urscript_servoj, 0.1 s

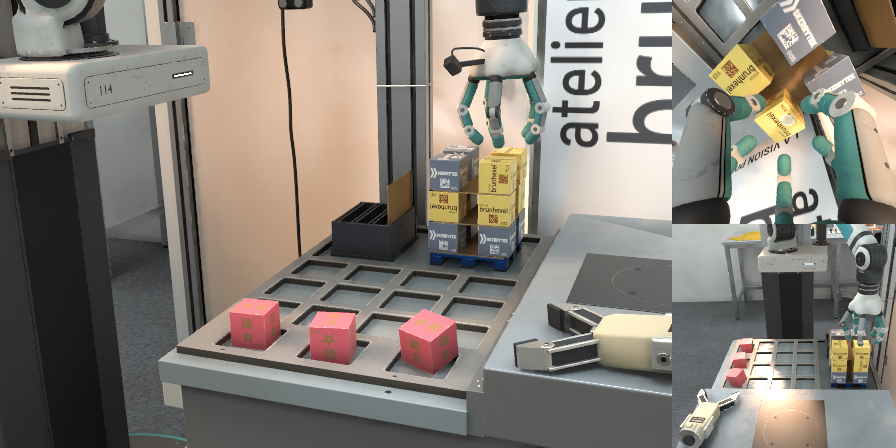R joints -30 50 75 -3 53 -59, 639 329 196, 6 -1 -100, -2 100 -1, 71, tips 0 -45 147, 41 -13 147, 25 35 146, -25 35 147, -41 -13 147. Torso joints 694. Base. Camera 978 -974 446, -43 86 -28, 90 43 -4
servoj([-0.5283, 0.8744, 1.3008, -0.0440, 0.9192, -1.0321])
rq_move(140)
set_thumb([0.000, -0.045, 0.147])
set_index([0.041, -0.013, 0.147])
set_middle([0.025, 0.035, 0.146])
set_ring([-0.025, 0.035, 0.147])
set_little([-0.041, -0.013, 0.147])
set_torso([0.694])
set_base([0.000, 0.000, 0.0000])

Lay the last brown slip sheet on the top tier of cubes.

servoj([-0.5585, 0.7103, 1.5548, -0.1347, 0.7103, -0.8937])
rq_move(107)
set_thumb([0.000, -0.055, 0.147])
set_index([0.052, -0.017, 0.147])
set_middle([0.033, 0.045, 0.147])
set_ring([-0.033, 0.045, 0.147])
set_little([-0.052, -0.017, 0.147])
